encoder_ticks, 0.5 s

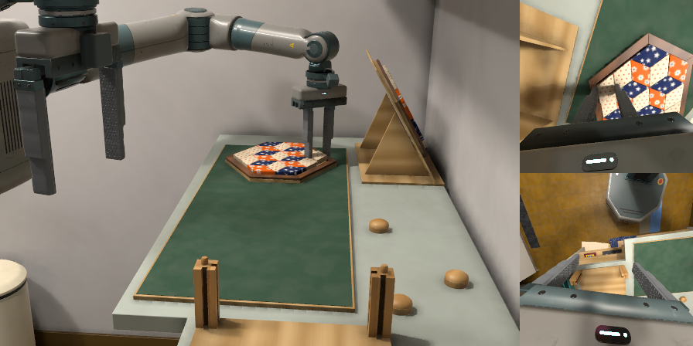R joints 120 46 -92 118 -62 98 -107, 475 -216 263, 0 0 -100, 0 100 0, 128. L joints 111 78 -116 87 -86 85 -37, 524 639 44, 0 0 -100, -71 -71 0, 40. Torso joints 587. Base. Camera 940 -812 500, -35 88 -32, 93 37 0
3418,2574,1002,3386,1343,3160,830,128,3311,2937,734,3042,1073,3018,1628,40,587,0,0,2048

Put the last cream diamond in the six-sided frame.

3418,2574,1002,3386,1343,3160,830,128,3317,2938,738,3042,1074,3030,1627,52,587,0,0,2048
